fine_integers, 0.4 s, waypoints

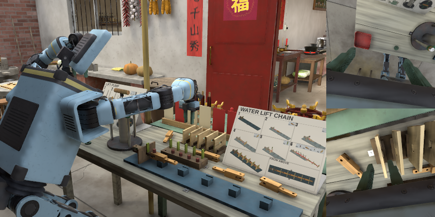R 682 -326 114, 0 0 -100, 0 -100 0, 32. L 389 270 367, 0 0 -100, 0 -100 0, 110. Base. Camera -575 -1212 648, 73 62 -29, 65 -76 -2
68250,-32620,11352,31416,12,16,3219,38909,27032,36741,-31413,-13,11,11000,0,0,0

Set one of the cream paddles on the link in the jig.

68269,-33059,6605,31396,-144,48,3219,38916,27022,36779,-31416,-13,6,11000,-2,-7,1
